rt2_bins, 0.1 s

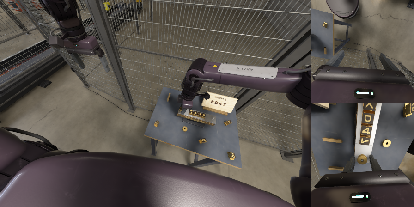R 485 -85 85, 0 0 -100, -100 -7 0, 44. L 461 356 336, 0 0 -100, 0 100 0, 110. Base. Camera 127 15 622, 56 11 -82, 19 -98 0

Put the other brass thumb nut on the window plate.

0 128 128 133 128 128 128 153 128 128 128 128 128 128 0 128 128 128
